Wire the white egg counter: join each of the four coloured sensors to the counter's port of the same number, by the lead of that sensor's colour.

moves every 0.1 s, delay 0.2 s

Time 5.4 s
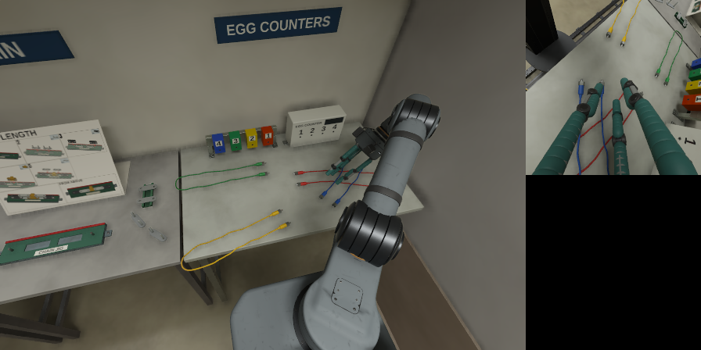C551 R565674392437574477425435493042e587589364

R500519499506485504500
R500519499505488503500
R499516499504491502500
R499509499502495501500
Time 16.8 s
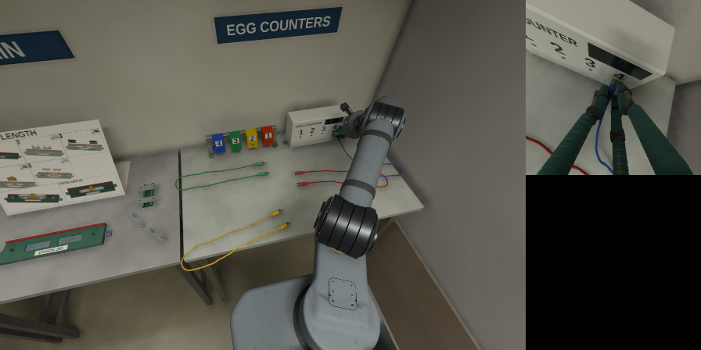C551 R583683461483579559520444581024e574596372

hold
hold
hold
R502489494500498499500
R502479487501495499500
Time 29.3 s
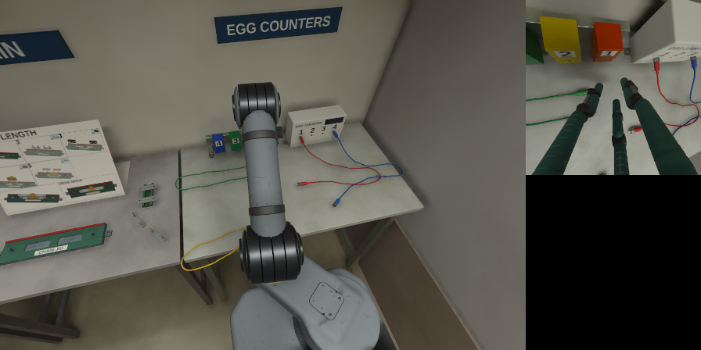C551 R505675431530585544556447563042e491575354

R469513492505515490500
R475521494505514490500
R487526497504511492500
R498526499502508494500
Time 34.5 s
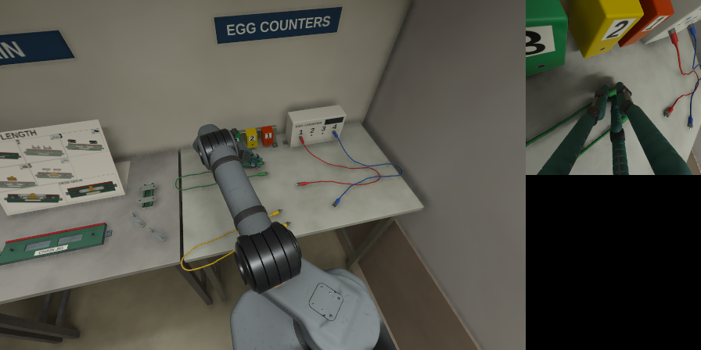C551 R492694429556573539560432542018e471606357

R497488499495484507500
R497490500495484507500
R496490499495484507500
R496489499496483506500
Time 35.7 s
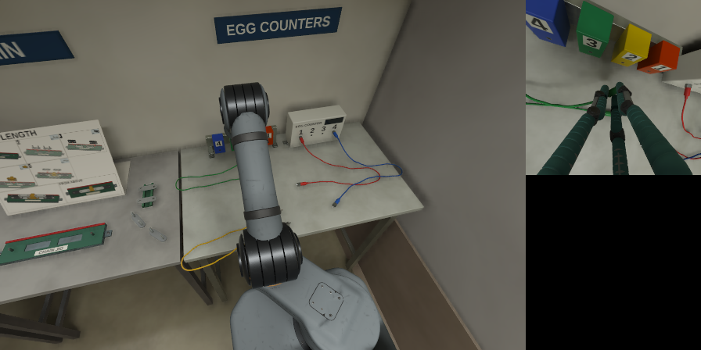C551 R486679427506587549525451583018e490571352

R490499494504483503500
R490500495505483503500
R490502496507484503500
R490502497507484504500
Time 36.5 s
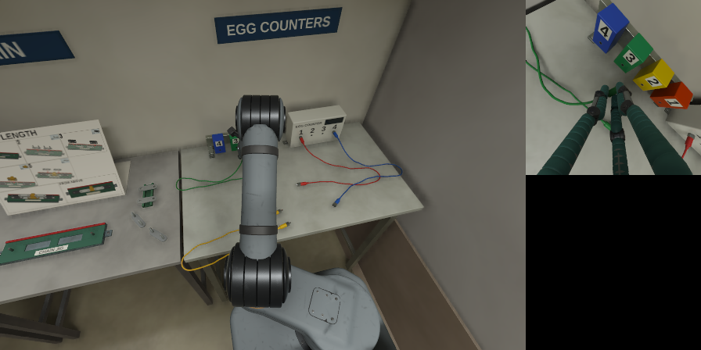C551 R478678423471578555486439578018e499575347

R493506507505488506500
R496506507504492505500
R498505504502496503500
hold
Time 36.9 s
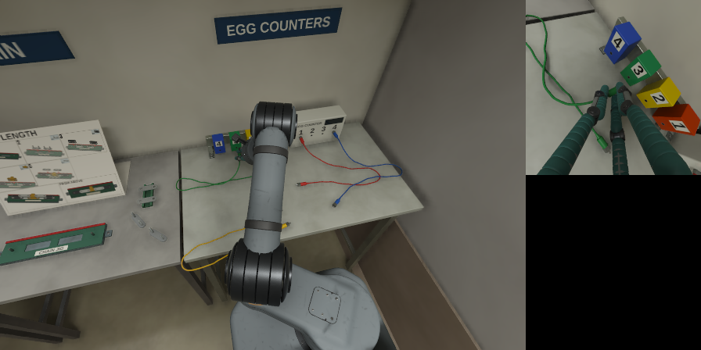C551 R474681425452569554476430568018e506582352

hold
hold
hold
R499499505500499500500
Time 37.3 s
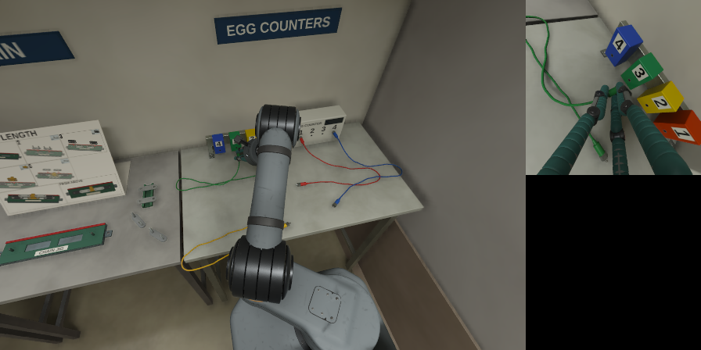C551 R473682426449567554475428565018e507585354

R498498510
R497499512
R497499512
R497499510
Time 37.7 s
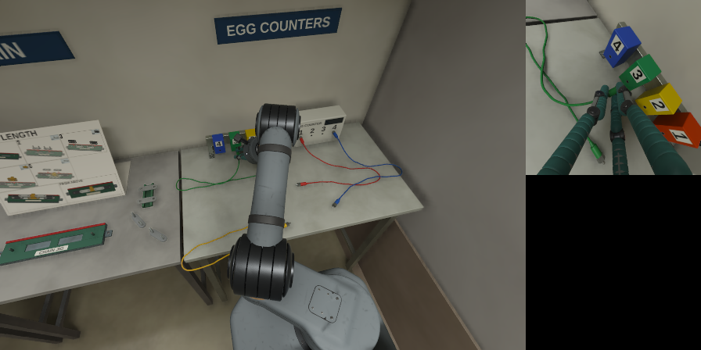C551 R473682428448567553475429565018e507585355

R498499509
R498498511501500500500
R498498514
R498497516
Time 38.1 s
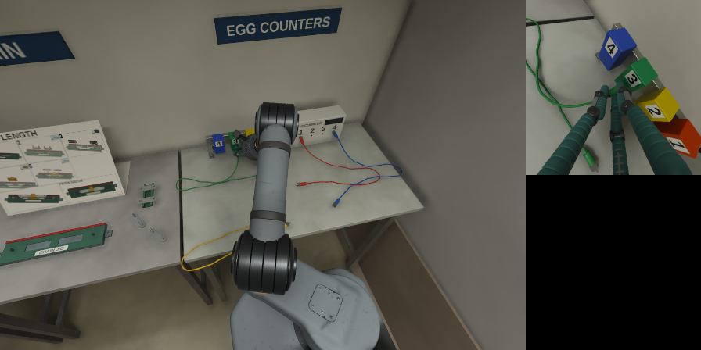C551 R471682433448568552474429566018e507586359

R497497518
R497497516
hold
hold
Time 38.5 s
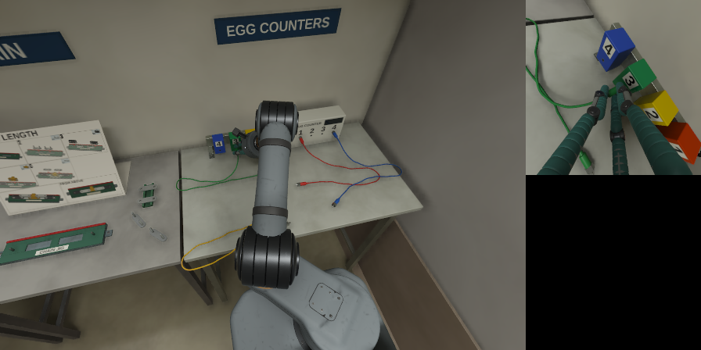C551 R471682435448569550472431566018e507587362

hold
R498498511
R499499506
R500500502
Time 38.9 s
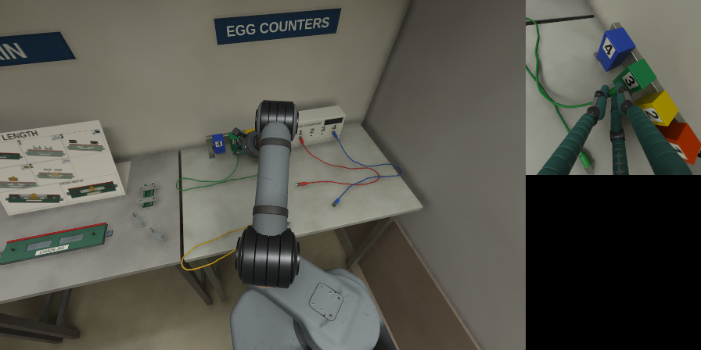C551 R471682435448569551473430566018e507587361

R501500500
R501500500
hold
R501500500
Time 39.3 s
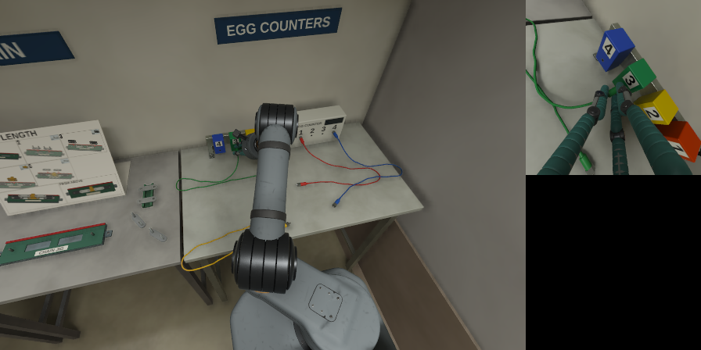C551 R471682433448567553474428565018e507587358

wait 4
R501500500500500500523
hold
hold
hold
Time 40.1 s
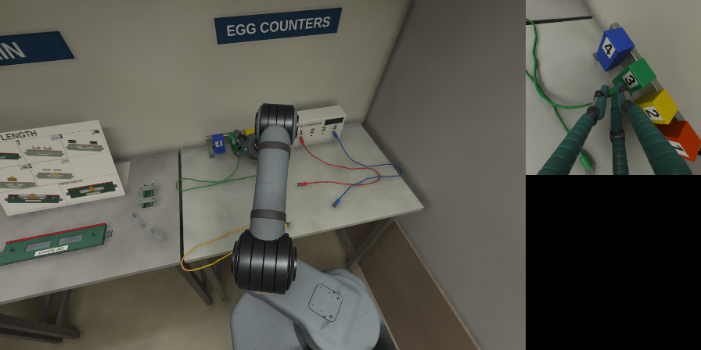C551 R472682434448567553474428565024e507587358

hold
hold
hold
hold
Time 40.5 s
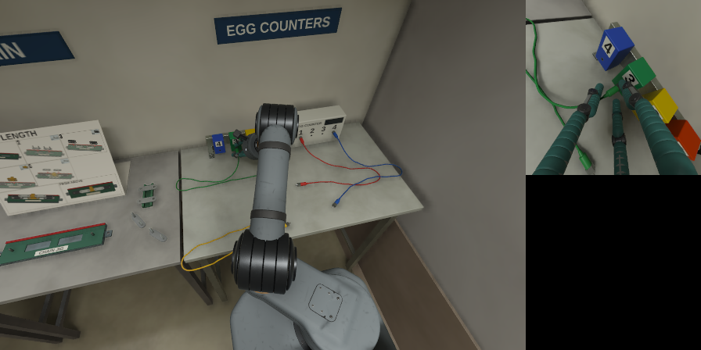C551 R472682433448567553475428565040e507587358

hold
R507489492500498500500
R516479485500496499500
R530478480501492499500
R540483478502487498500
R547493480502483498500
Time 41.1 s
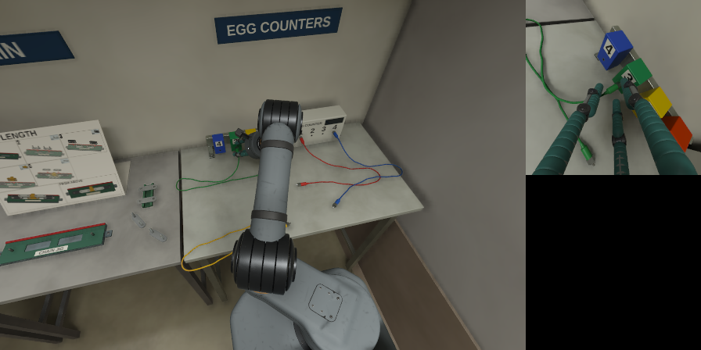C551 R475678430447567552472428564041e510582356

R549501482502481498500
R549504483503481498500
R547503483503481498500
R546503483502481498500
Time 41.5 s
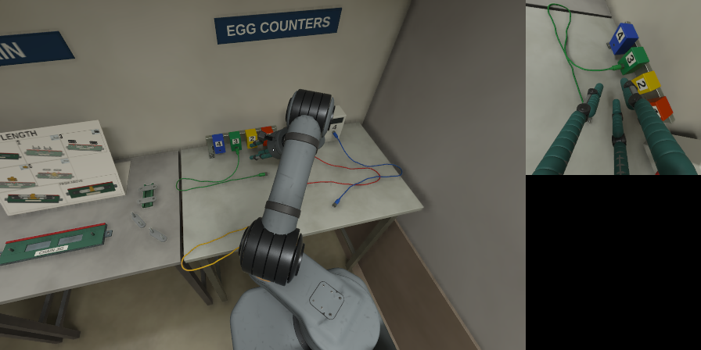C551 R494674422439567542457427553041e527578356

R545504484502481498500
R545504484503481498500
R545504483503481498500
R546503483503481498500
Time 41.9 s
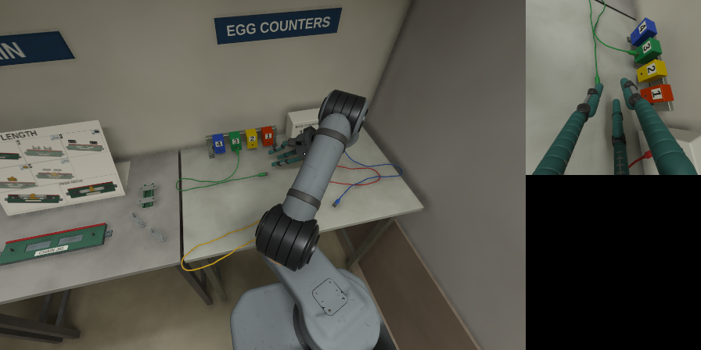C551 R514675415432568527441427535041e545582360

R547505483503482498500
R547511483502483498500
R542518485502484498500
R526525490502488498500
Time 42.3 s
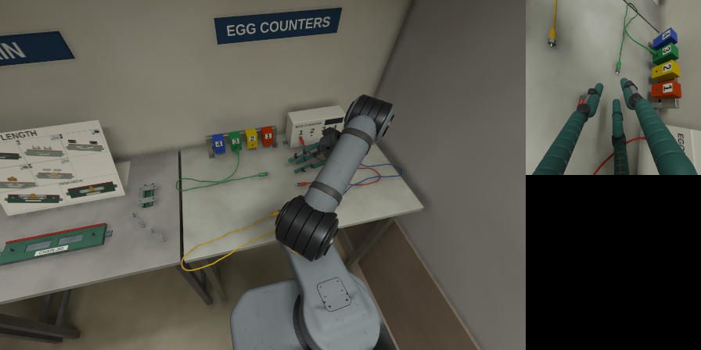C551 R537677407429570508431428511041e566590364

R509527495501493498500
R500517498501497499500
hold
R501500500
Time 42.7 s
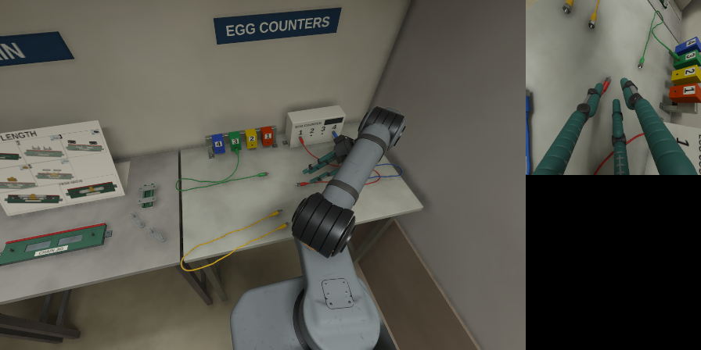C551 R546687403430571498429430499041e572598367

hold
R499502501500500500486
R494509500
R490515498
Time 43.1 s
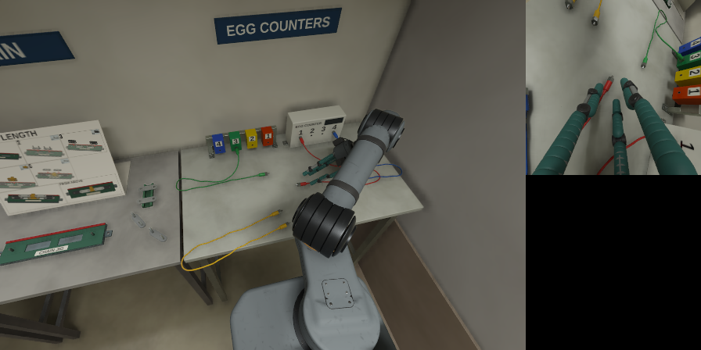C551 R546688403430571498429430498041e572599367

R490517498
R493516499
R496510500
R498505500500500499473
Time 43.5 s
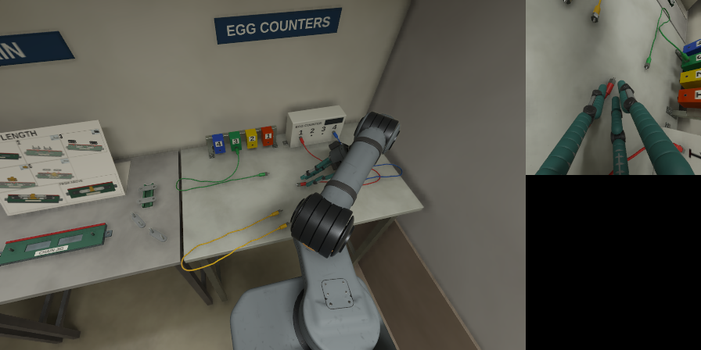C551 R543693402430571498429430498027e571602368

R499504500
R499505500
hold
R499503501
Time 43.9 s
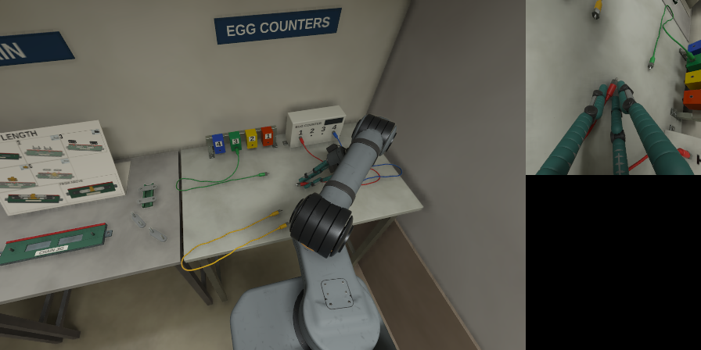C551 R542696402430572498428430498022e570604368

hold
hold
hold
hold
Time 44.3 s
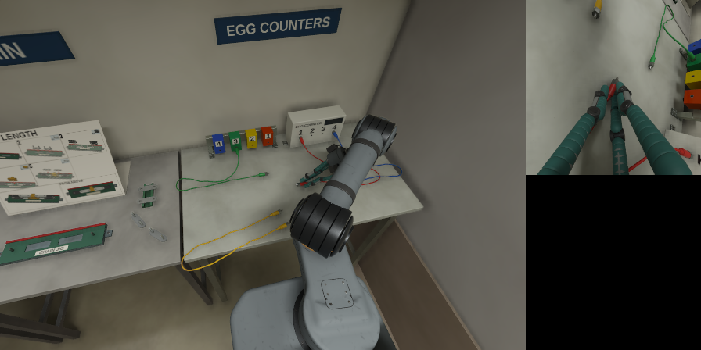C551 R542696402430571498429430498018e570604368

hold
hold
hold
R500491501499502500500
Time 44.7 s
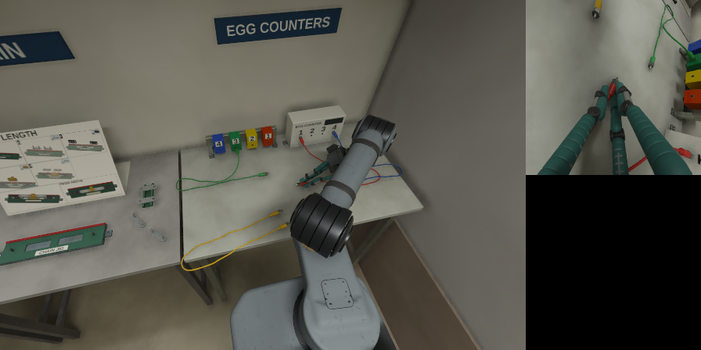C551 R542696402430571498429430498017e570604368

R501480501499505500500
R502472501498510501500
R501471502498515502500
R498475505497517502500
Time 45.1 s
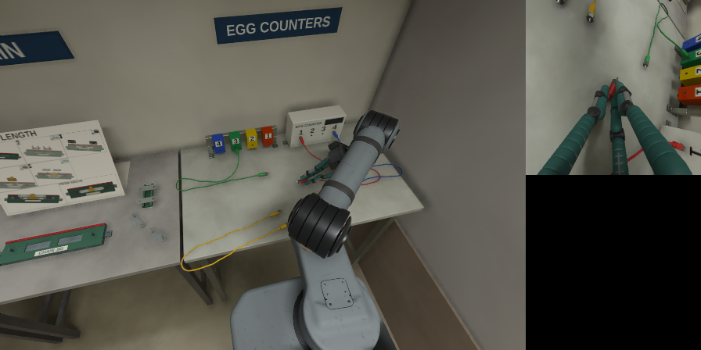C551 R543691402430572502429430503018e570600366

R493479508497517502500
R489484511497516502500
R486489513497517502500
R484494513497517502500
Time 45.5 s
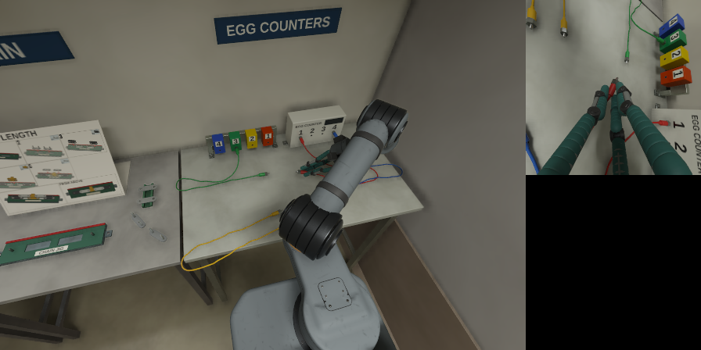C551 R541680405431570517434429524018e567588361

R484497513497517502500e480493492
R484498513497517502500e479494492
R484498512497517502500
R485498512498517501500
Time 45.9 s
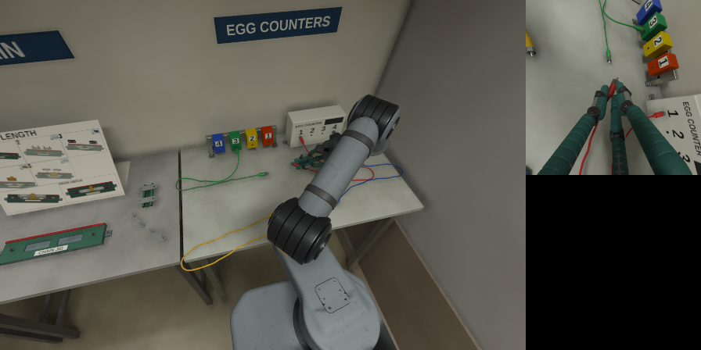C551 R534677411435569531445428543018e559583357

R485499512498518501500
R485499512497518501500
R484498511497517502500
R484498512497517502500
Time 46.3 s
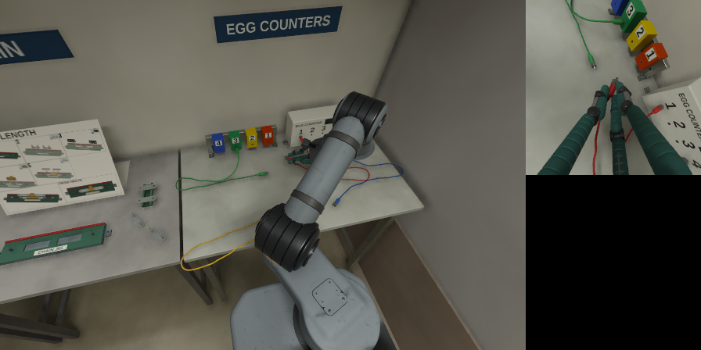C551 R527676416443569545461429559018e550579354

R485499512497517501500
R484499512497517501500
R483499513498517501500
R484500514497518501500
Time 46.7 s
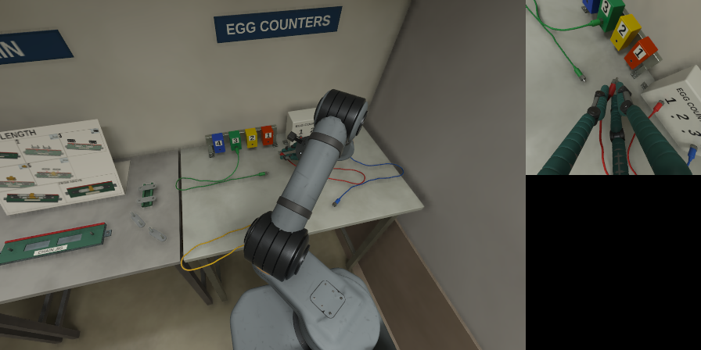C551 R520675421455570555479431570018e539576352

R484503515497518501500
R484507517498517501500
R486511518498517501500
R490513516498514501500
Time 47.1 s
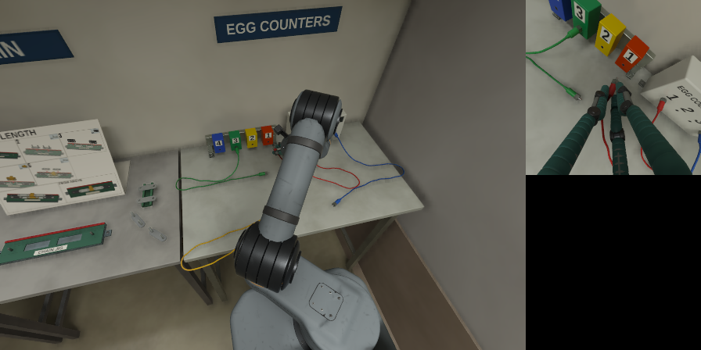C551 R513676428469571563500434575017e526575350

R493513513499510500500
R497508508500505500500
hold
hold
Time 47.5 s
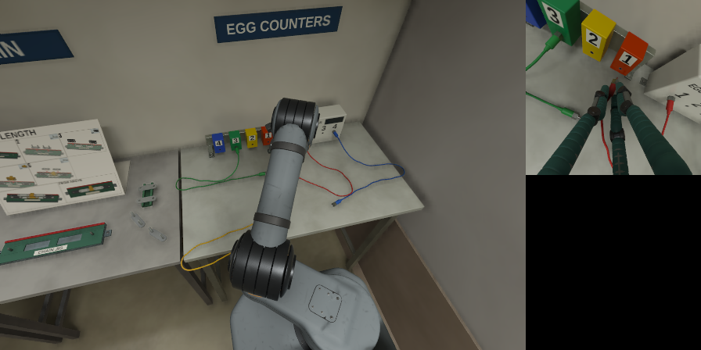C551 R509682434480573566516436575017e516581352

hold
R499499505500499500500
R498499510
R497499513501498500500
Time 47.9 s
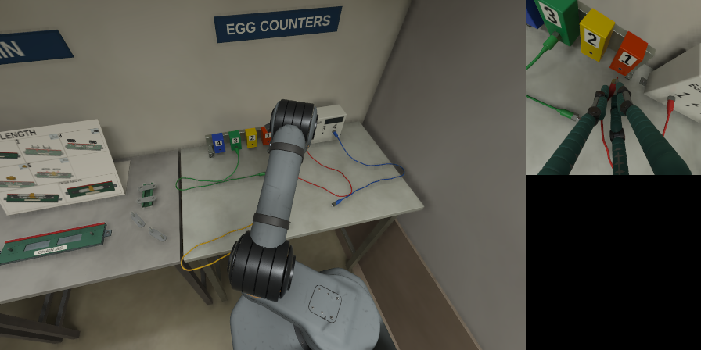C551 R509681435480573566515436575017e516581353

R497499514
R498499511
R498499509
R499498512
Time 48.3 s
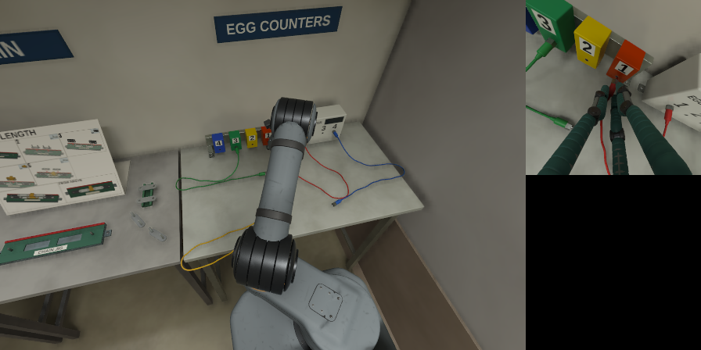C551 R507681440478572566514436575017e516582355

R498497517
R499497520
R499497522
R499497522
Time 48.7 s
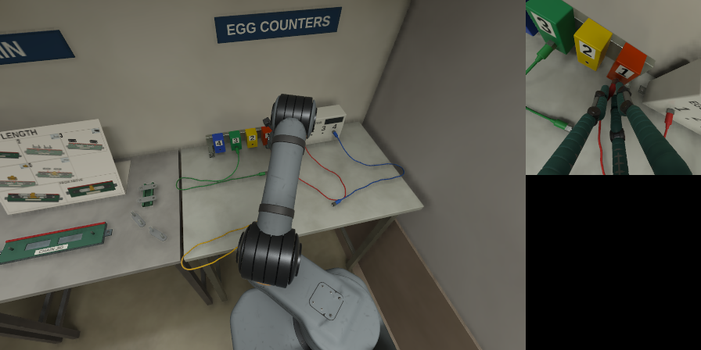C551 R507681442478574563513438577018e516582360

hold
hold
hold
R500497518504502501500
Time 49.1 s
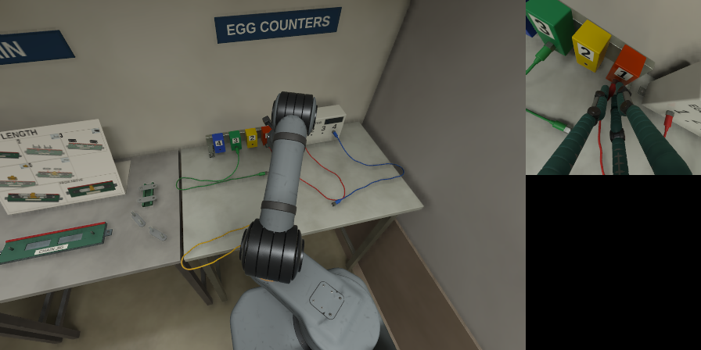C551 R506681443478575563512438578018e516581361

R500497519
R499497520503501501500
R499497522502500501500
R499497524
R499497525
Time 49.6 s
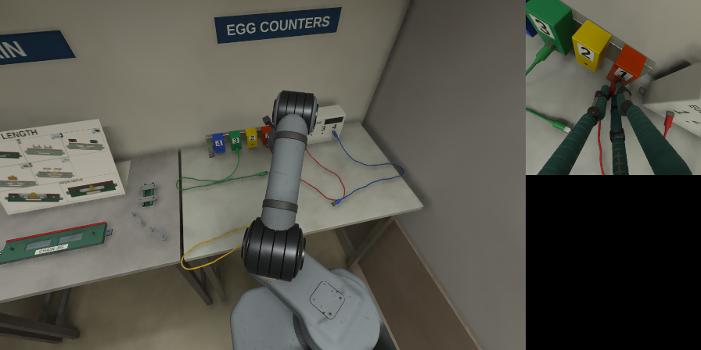C551 R506681444477575561511439579018e517581363

hold
hold
hold
R500498516
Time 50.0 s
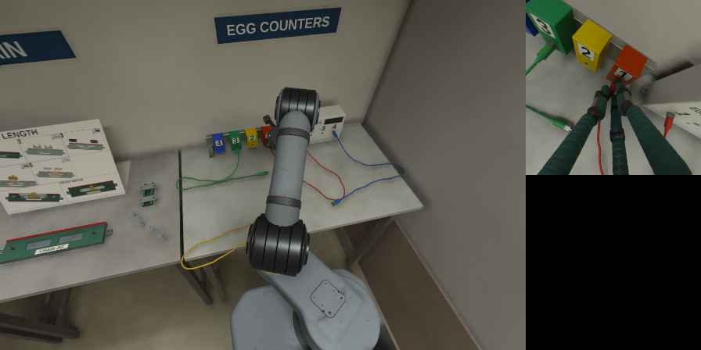C551 R506681444476576560510441580017e518581365

R501499507
R501500503
R502500500503502500500
R502500500
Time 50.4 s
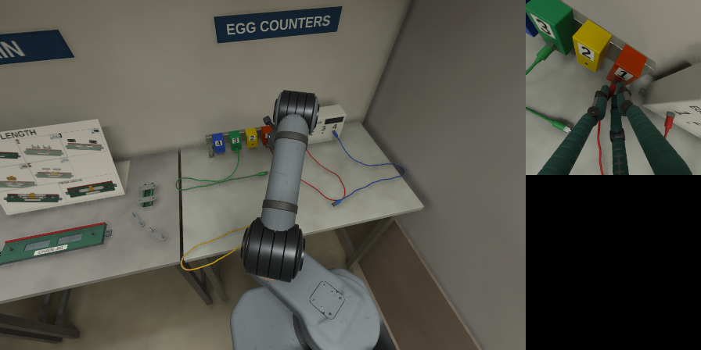C551 R507681442476574563512438578017e518581360

hold
hold
hold
R502500500500501500515
hold
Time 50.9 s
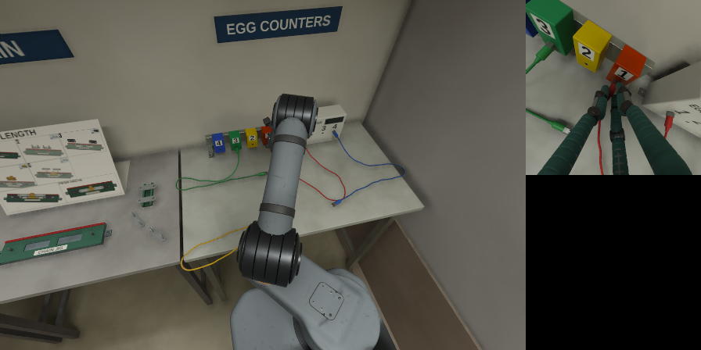C551 R507681442477573564512437577017e517582358

hold
hold
hold
hold
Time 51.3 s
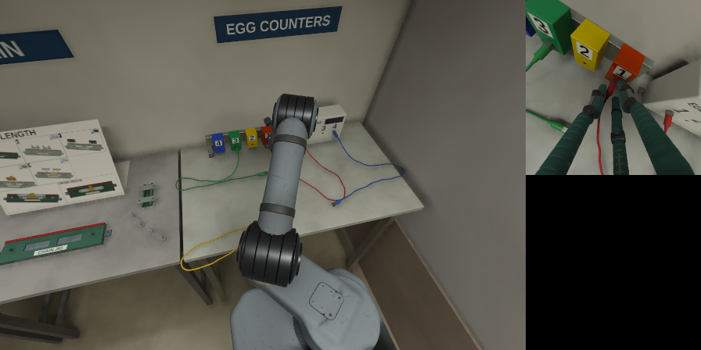C551 R507681442477573564513437577032e517582358

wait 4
R499500500
R498500500
hold
hold
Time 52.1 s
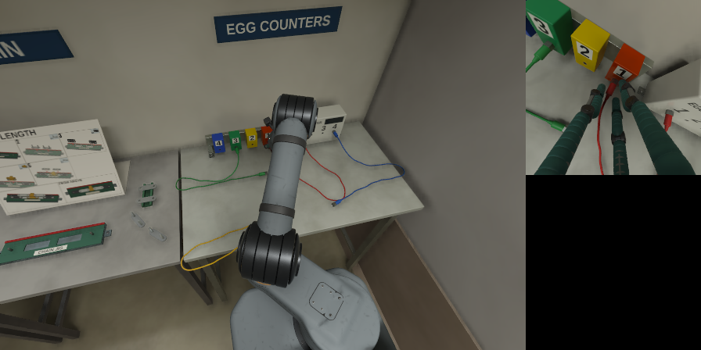C551 R507681442477573564513437577032e516582358

hold
R502492493499502499500
R505483486498504498500
R504480483495509496500
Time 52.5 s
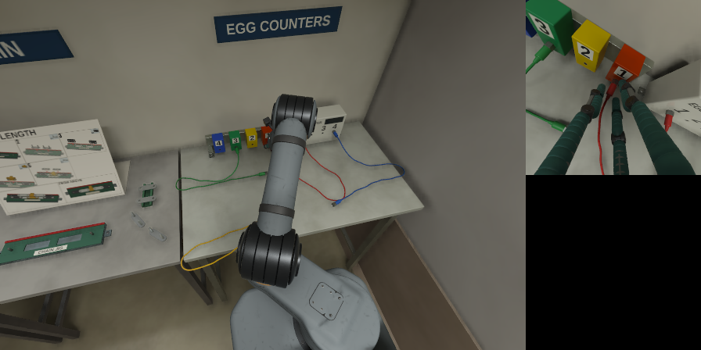C551 R507681441478573564513437577032e516582358

R502484483492513495510
R496489484490515495500
R494493484490516495500
R491497485491517496500
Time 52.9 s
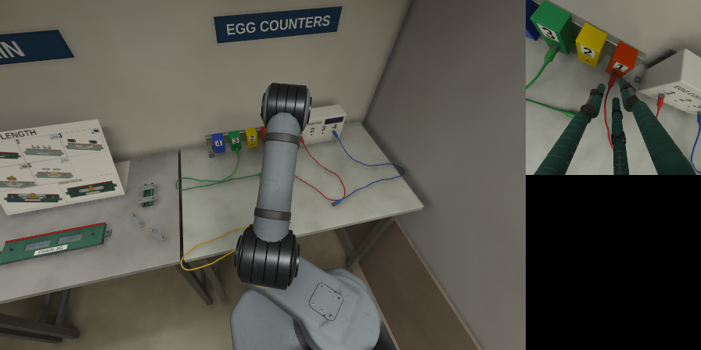C551 R508673434494581559523444579040e509569352

R488499485493517496500
R486500485494517497500
R485500486496518497500
R487501487498518496500
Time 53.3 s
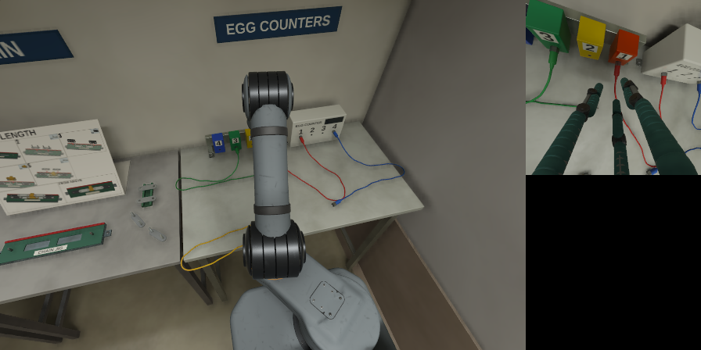C551 R503672428510586550538450578042e501565351

R486501487500518496500
R486500487502518495500
R487500488503517493500
R488501488504516492500
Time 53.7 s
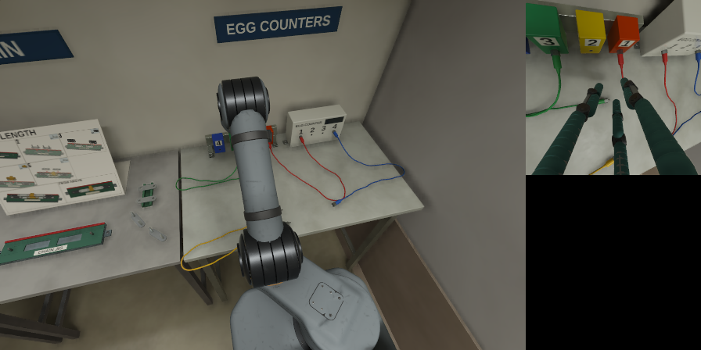C551 R497672422527586543556449566042e490567349

R488503489505516491500
R489506490505515490500
R491510491505514489500
R496515494505514489500
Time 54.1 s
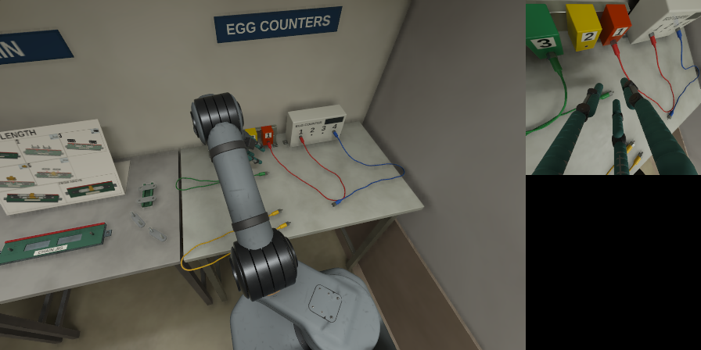C551 R492672417547579540564439547042e477575347

R499518496505514489500
R502518498503511491500
R502515499502507493500
R503508500501504496500
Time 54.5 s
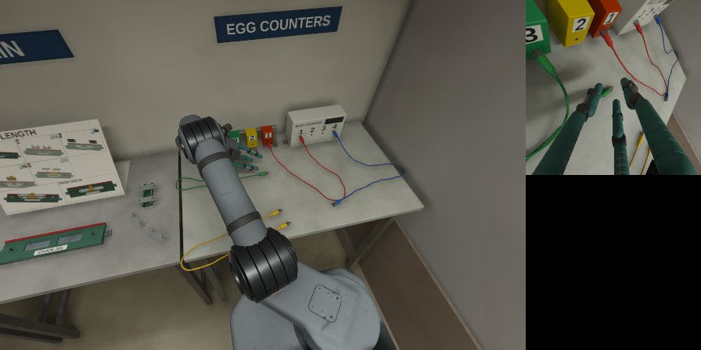C551 R490679414566567533561426529042e466592350

R501503500501501499500
hold
hold
hold
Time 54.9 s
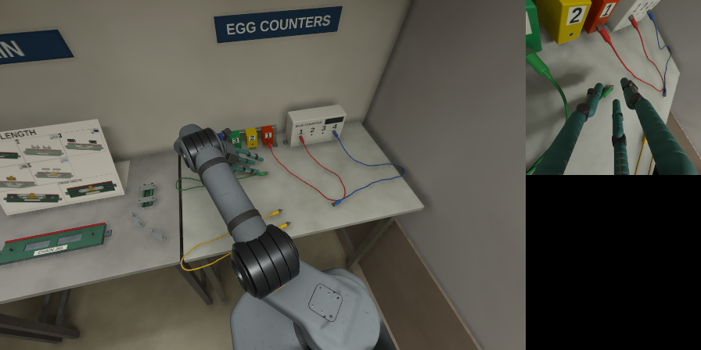C551 R491683414571564530559423524042e463601352

hold
hold
R501500500
hold
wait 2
